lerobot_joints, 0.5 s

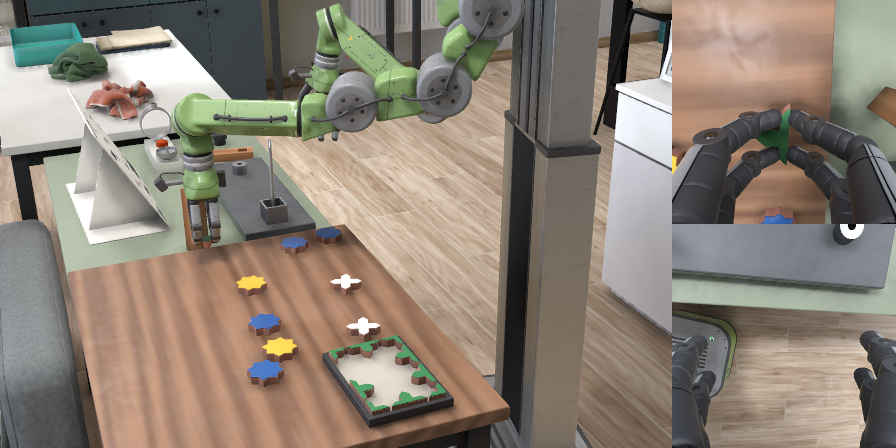R joints 39 -34 51 108 121 150 154, 334 -382 128, 19 -8 -98, 27 -95 13, 126, tips 18 -74 147, 18 74 147, -18 74 147, -18 -74 147. L joints -15 28 39 24 144 111 -106, 619 56 53, 1 0 -100, 10 -100 0, 3, tips 18 10 146, 18 -9 146, -18 -10 146, -18 9 146. Torso joints 730. Base. Camera 589 1823 852, -12 -90 -41, -99 15 -3
{"right_j1.pos": 38.8, "right_j2.pos": -34.0, "right_j3.pos": 51.4, "right_j4.pos": 108.0, "right_j5.pos": 121.5, "right_j6.pos": 150.4, "right_j7.pos": 154.4, "right_grip.pos": 100, "right_thumb_x.pos": 18.4, "right_thumb_y.pos": -73.8, "right_thumb_z.pos": 146.7, "right_index_x.pos": 18.4, "right_index_y.pos": 73.6, "right_index_z.pos": 146.7, "right_middle_x.pos": -18.4, "right_middle_y.pos": 73.6, "right_middle_z.pos": 146.7, "right_ring_x.pos": -18.4, "right_ring_y.pos": -73.7, "right_ring_z.pos": 146.7, "left_j1.pos": -14.7, "left_j2.pos": 27.9, "left_j3.pos": 39.1, "left_j4.pos": 24.2, "left_j5.pos": 144.1, "left_j6.pos": 110.7, "left_j7.pos": -105.6, "left_grip.pos": 2, "left_thumb_x.pos": 18.4, "left_thumb_y.pos": 9.7, "left_thumb_z.pos": 145.6, "left_index_x.pos": 18.4, "left_index_y.pos": -9.0, "left_index_z.pos": 145.8, "left_middle_x.pos": -18.4, "left_middle_y.pos": -9.8, "left_middle_z.pos": 145.6, "left_ring_x.pos": -18.4, "left_ring_y.pos": 9.0, "left_ring_z.pos": 145.8, "t1.pos": 730.1, "forward.pos": 0.0, "left.pos": 0.0, "turn_left.pos": 0.0}

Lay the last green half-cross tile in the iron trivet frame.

{"right_j1.pos": 38.7, "right_j2.pos": -34.0, "right_j3.pos": 51.4, "right_j4.pos": 108.1, "right_j5.pos": 121.5, "right_j6.pos": 150.4, "right_j7.pos": 154.4, "right_grip.pos": 100, "right_thumb_x.pos": 18.4, "right_thumb_y.pos": -73.8, "right_thumb_z.pos": 146.7, "right_index_x.pos": 18.4, "right_index_y.pos": 73.6, "right_index_z.pos": 146.7, "right_middle_x.pos": -18.4, "right_middle_y.pos": 73.6, "right_middle_z.pos": 146.7, "right_ring_x.pos": -18.4, "right_ring_y.pos": -73.6, "right_ring_z.pos": 146.7, "left_j1.pos": -2.4, "left_j2.pos": 18.0, "left_j3.pos": 49.2, "left_j4.pos": 29.7, "left_j5.pos": 139.6, "left_j6.pos": 119.3, "left_j7.pos": -99.9, "left_grip.pos": 0, "left_thumb_x.pos": 18.4, "left_thumb_y.pos": -0.9, "left_thumb_z.pos": 140.6, "left_index_x.pos": 18.4, "left_index_y.pos": 6.5, "left_index_z.pos": 138.3, "left_middle_x.pos": -18.4, "left_middle_y.pos": 5.9, "left_middle_z.pos": 138.5, "left_ring_x.pos": -18.4, "left_ring_y.pos": -6.6, "left_ring_z.pos": 138.3, "t1.pos": 730.1, "forward.pos": 0.0, "left.pos": 0.1, "turn_left.pos": 0.0}
